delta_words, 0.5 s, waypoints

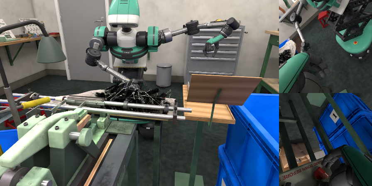R -9 492 921, -17 0 -99, 77 62 -13, 34, tips 15 22 124, 23 71 125, 8 72 125, -10 40 64, -21 39 57. L 472 243 1223, 0 100 -1, 98 0 -18, 24, tips 15 -27 124, 23 -66 125, 7 -67 125, -10 -40 66, -21 -39 60. Base. Camera 1092, 0 39 92, 100 1 0

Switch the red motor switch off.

R right 2 away 21 tipnear 1 cw 1 tipright 1 open 1t499499500i500500500m499500500r500500503l500500503 L right 0 open 1t500500500i500500500m500500500r500500500l500500500 B500500500
